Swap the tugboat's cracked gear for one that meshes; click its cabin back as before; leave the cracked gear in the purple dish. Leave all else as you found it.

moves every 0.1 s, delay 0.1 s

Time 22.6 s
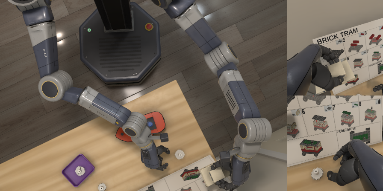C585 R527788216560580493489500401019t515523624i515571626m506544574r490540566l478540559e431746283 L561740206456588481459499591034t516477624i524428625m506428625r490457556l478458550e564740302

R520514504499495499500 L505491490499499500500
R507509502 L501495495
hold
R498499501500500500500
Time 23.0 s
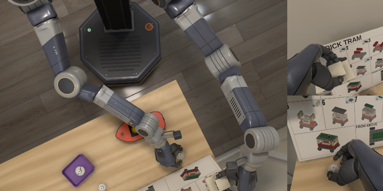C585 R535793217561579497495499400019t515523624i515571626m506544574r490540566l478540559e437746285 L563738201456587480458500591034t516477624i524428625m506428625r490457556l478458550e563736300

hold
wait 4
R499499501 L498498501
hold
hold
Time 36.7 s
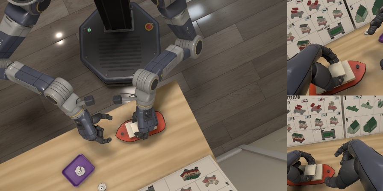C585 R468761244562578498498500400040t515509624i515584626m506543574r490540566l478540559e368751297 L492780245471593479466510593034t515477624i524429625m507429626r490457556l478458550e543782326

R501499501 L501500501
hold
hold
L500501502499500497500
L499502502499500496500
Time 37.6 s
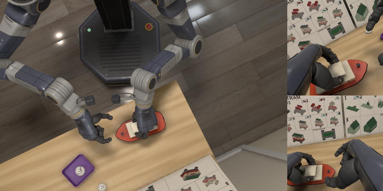C585 R468761244562578498498500400040t515509624i515584626m506543574r490540566l478540559e368751297 L492782245475594478466513593034t515477624i524429625m507429626r490457556l478458550e543782327

L503500502500500501500
L502500501499500502500
L502500499499500502500
L502500497500500501500
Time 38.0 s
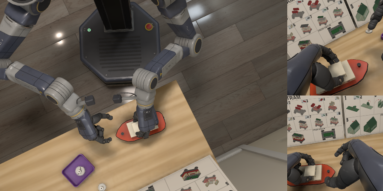C585 R468761244562578498498500400040t515509624i515584626m506543574r490540566l478540559e368751297 L493782245473594477466513593034t516477624i524429625m507429625r490457556l478458550e543783329

L502500496502500501500
L501501497504500502500
L501502497506500502500
L501502497507500502500
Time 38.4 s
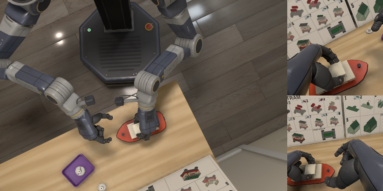C585 R468761244562578498498500400040t515509624i515584626m506543574r490540566l478540559e368751297 L494783244472594481466508594034t516477624i524428625m507429625r490457556l478458550e543781326

L501503499504500502500
L500505502501500502500
L500509502
L500512502500500500500
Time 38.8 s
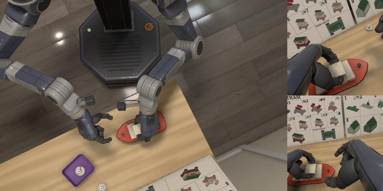C585 R468761244562578498498499400040t515509624i515584626m506543574r490540566l478540559e368751297 L494783243469594486465503594034t516477624i524428625m507428625r490457556l478458550e543781325

L500511502
Li498516496m499516494
hold
hold
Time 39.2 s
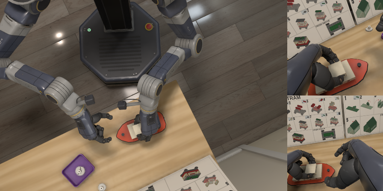C585 R468761244562578498498499400040t515509624i515584626m506543574r490540566l478540559e368751297 L494784243468594485466504594034t517477624i524428625m507428625r490457556l478458550e543782326

L499506501
L499502501
L499498501
L499495501501500499500e504494492
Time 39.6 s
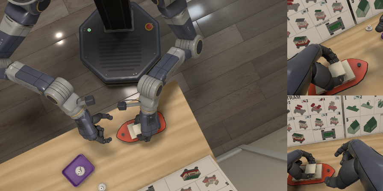C585 R468761244562578499498500400040t515509624i515584626m506543574r490540566l478540559e368752297 L494783243469594486466502594034t516477624i523428625m507428625r490457556l478458550e543781325

L499494501
hold
hold
hold
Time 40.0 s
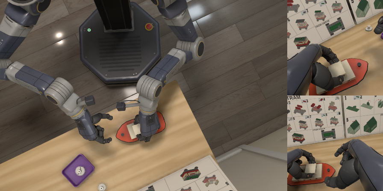C585 R468761244562578498498499400040t515509624i515584626m506543574r490540566l478540559e368751297 L494782243469594487466502594034t516477624i523428625m507428625r490457556l478458550e544780323

hold
L500500501
L500502501
hold
L500501501
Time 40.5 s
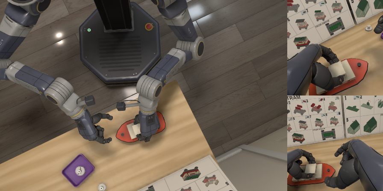C585 R468761244562578498498500400040t515509624i515584626m506543574r490540566l478540559e368751297 L494783243469594487466502594034t516477624i523428625m507428625r490457556l478458550e544780324

hold
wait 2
L500498501t501484496i499508498m499508497
Lt501500500i500501500m500501500
L500498501t500501500i500498500m500499500
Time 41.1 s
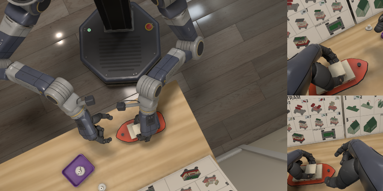C585 R468761244562578498498500400040t515509624i515584626m506543574r490540566l478540559e368751297 L494783243469594487466502594037t516479624i523427625m507428625r490457556l478458550e544780324

L500497501t500502500i500497500m500497500
L500492501t500502500i500496500m500496500
L501486502t500508500i500493500m500492500r500501502l500501501
L504476506500502499500t499516500i500485500m500485500r500504503l501502505
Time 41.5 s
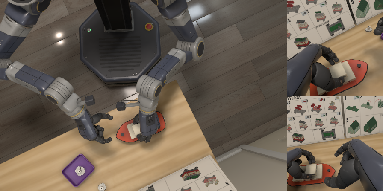C585 R468761244562578498498500400040t515509624i515584626m506543574r490540566l478540559e368751297 L494779244469594487466502594048t516484624i523421625m507421625r490458557l478459551e545779322

L508467512500504499500i500488500m500488500r500501505l500501504
L516468524500507500500r500501504l501502504
L525475535500510500500t500503500r500499505l501501504e518499514
L529482540500511500500r500501505l501501504e518503524
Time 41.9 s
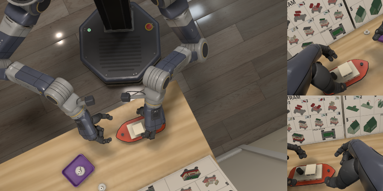C585 R468761244562578499498500400040t515509624i515584626m506543574r490540566l478540559e368752297 L501767253469594489475503597070t515496624i523411625m507411625r490459562l479461556e550776322

L529487540501511500500
L523490533501510500500t500499500r500500502
L515493523501508500500r500500501l500500501
L507496512
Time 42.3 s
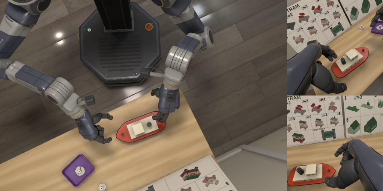C585 R468761244562578498498500400040t515509624i515584626m506543574r490540566l478540559e368751297 L511762268468594494490503599070t515496624i523411625m507411625r490460565l479461559e554778332

L502498504500502500500
hold
hold
hold
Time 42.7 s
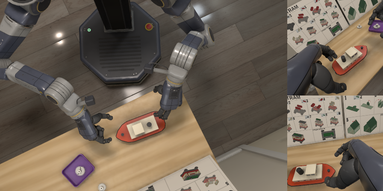C585 R468761244562578498498500400040t515509624i515584626m506543574r490540566l478540559e368751297 L511762268467594494491503600070t515496624i523411625m507411625r490460566l479461559e554778332

hold
hold
hold
hold
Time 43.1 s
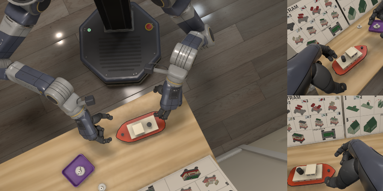C585 R468761244562578498498500400040t515509624i515584626m506543574r490540566l478540559e368751297 L511762268467594494491503600070t515496624i523411625m507411625r490460566l479461559e554778332

L500500501
hold
hold
hold
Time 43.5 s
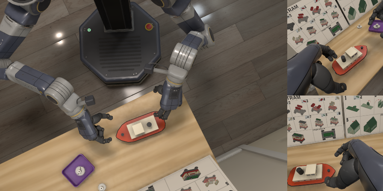C585 R468761244562578498498500400040t515509624i515584626m506543574r490540566l478540559e368751297 L511762268467594494491503600070t515496624i523411625m507411625r490460566l479461559e554778332

done
